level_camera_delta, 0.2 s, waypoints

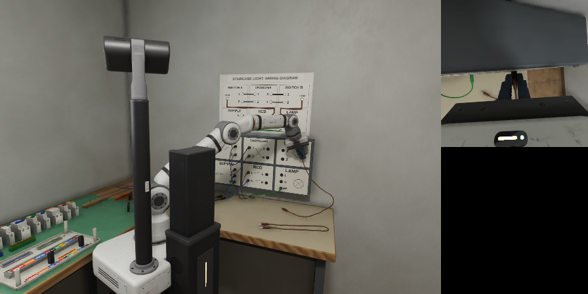R 448 267 1374, 44 86 26, 87 -34 -35, 10. Base. Camera 556, 0 16 99, 100 -2 0

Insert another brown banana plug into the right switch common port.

R500500500503500499513 B500500500
